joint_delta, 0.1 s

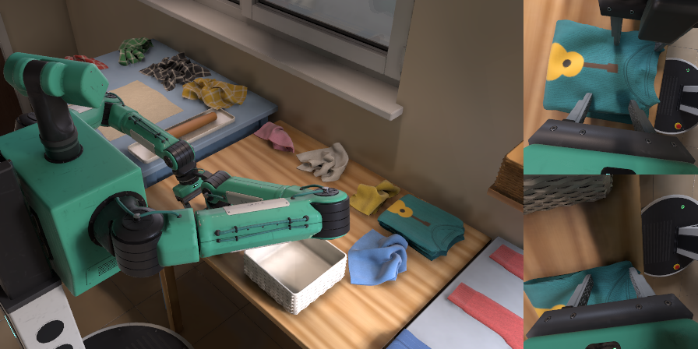R joints 88 30 -113 126 -106 72 8, 395 -82 20, 0 1 -100, -100 -1 0, 67. L joints 66 38 -89 126 61 -70 -2, 426 41 31, 10 -34 -93, -99 0 -10, 68. Torso joints 568. Base. Camera -235 -946 1114, 53 58 -62, 74 -68 0

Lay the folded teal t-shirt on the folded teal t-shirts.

R498500499497502499497501 L495505497513490498509500 B500500500
